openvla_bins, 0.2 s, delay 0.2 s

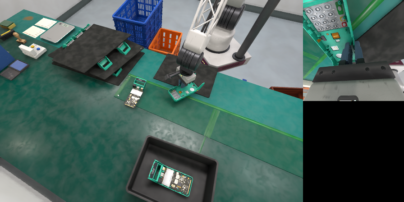R 175 -95 843, 1 52 86, -50 -74 46, 11. Camera 740, -1 -51 -86

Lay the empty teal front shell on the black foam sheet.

135 98 147 129 118 110 0
